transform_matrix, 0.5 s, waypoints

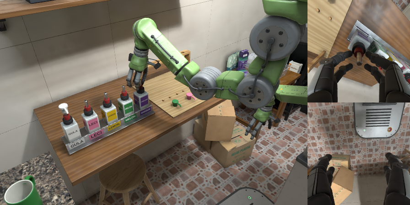R 252 -187 713, 0 0 -100, 0 100 0, 126, tips 18 -74 147, 18 74 147, -18 74 147, -18 -74 147. L 544 394 1071, 17 14 -98, -60 80 0, 30, tips 18 23 146, 18 -23 146, -18 -23 146, -18 22 146. Base. Camera -244 773 1584, 70 -41 -58, -53 -85 -3
right matrix: -1.000 0.000 -0.002 0.252 0.000 1.000 -0.001 -0.187 0.002 -0.001 -1.000 0.713; gripper: 0.126; thumb: 0.018 -0.074 0.147; index: 0.018 0.074 0.147; middle: -0.018 0.074 0.147; ring: -0.018 -0.074 0.147
left matrix: -0.778 -0.604 0.173 0.544 -0.589 0.797 0.135 0.394 -0.220 0.003 -0.976 1.071; gripper: 0.030; thumb: 0.018 0.023 0.146; index: 0.018 -0.023 0.146; middle: -0.018 -0.023 0.146; ring: -0.018 0.022 0.146
base: 0.000 0.000 0.000

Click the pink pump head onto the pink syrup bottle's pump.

right matrix: -1.000 0.000 -0.001 0.252 0.000 1.000 0.000 -0.187 0.001 0.000 -1.000 0.713
left matrix: -0.790 -0.587 0.179 0.538 -0.571 0.810 0.134 0.380 -0.223 0.003 -0.975 1.126; gripper: 0.040; thumb: 0.018 0.028 0.146; index: 0.018 -0.028 0.146; middle: -0.018 -0.027 0.146; ring: -0.018 0.028 0.146
